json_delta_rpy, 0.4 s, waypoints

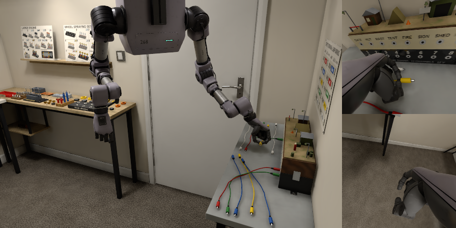R 89 -281 137, -49 -4 -87, 87 1 -49, 10, tips 15 29 108, 22 64 109, 5 44 74, -11 40 66, -27 38 60. L 329 444 48, 31 -25 -92, -32 -94 15, 0, tips 15 -37 107, 21 -52 109, 5 -44 64, -12 -41 57, -27 -38 52. Base. Camera 1173 -399 646, -86 36 -35, 39 92 -3

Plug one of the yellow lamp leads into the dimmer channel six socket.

{"right": {"position": {"x": 0.5, "y": -0.4, "z": 0.0}, "thumb": {"thumb_x": -0.5, "thumb_y": 0.3, "thumb_z": -0.3}, "index": {"index_x": -0.2, "index_y": 0.1, "index_z": 0.0}, "middle": {"middle_x": 0.0, "middle_y": 0.0, "middle_z": -0.1}, "ring": {"ring_x": 0.0, "ring_y": 0.0, "ring_z": 0.3}, "little": {"little_x": 0.0, "little_y": 0.0, "little_z": 0.3}}, "left": {"position": {"x": 8.7, "y": -23.8, "z": 6.4}, "rotation": {"roll": -2.0, "pitch": 5.8, "yaw": 29.8}, "thumb": {"thumb_x": 2.0, "thumb_y": -8.1, "thumb_z": -3.3}, "index": {"index_x": -1.0, "index_y": 9.0, "index_z": -5.0}, "middle": {"middle_x": 0.0, "middle_y": -0.7, "middle_z": -1.2}, "ring": {"ring_x": 0.0, "ring_y": -1.4, "ring_z": -0.5}, "little": {"little_x": -0.1, "little_y": -1.4, "little_z": -1.8}}, "base": {"forward": 0.2, "left": 0.1, "turn_left": 0.0}}
